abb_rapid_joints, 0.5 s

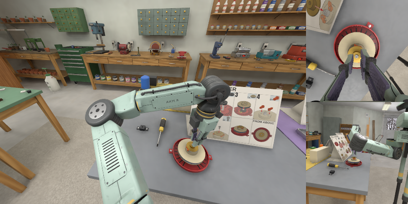R joints -51 101 66 123 -113 -103 160, 583 -78 113, 0 1 -100, -83 -55 0, 17. Torso joints 581. Base. Camera 242 23 510, 80 22 -55, 26 -97 0
MoveAbsJ [-51.0,101.4,66.3,122.8,-112.8,-103.3,159.6], vmax, fine, tool0;
g_MoveTo 16.5;
Set_torso [581.3];
Set_base [0.0,0.0,0.0];

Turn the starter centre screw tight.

MoveAbsJ [-53.3,107.1,55.8,122.0,-124.0,-107.7,157.1], vmax, fine, tool0;
g_MoveTo 59.2;
Set_torso [582.3];
Set_base [-0.2,-0.1,0.0];
